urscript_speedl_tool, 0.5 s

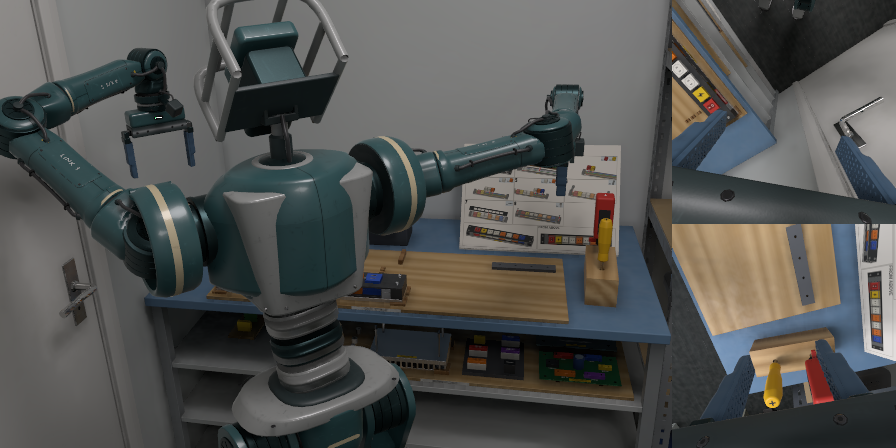R 498 575 1581, 0 100 0, 26 0 96, 62. L -383 418 1401, 0 100 0, -87 0 -49, 110. Base. Camera 836, -2 38 93, 100 6 0

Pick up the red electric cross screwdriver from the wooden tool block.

speedl(in_tool([-0.123, 0.004, -0.001, 0.00, 0.00, 0.00]), a=5) # right
rq_move(111) # right
speedl(in_tool([0.000, 0.000, 0.000, 0.00, 0.00, 0.00]), a=5) # left
rq_move(0) # left
set_base([0.000, 0.000, 0.000])
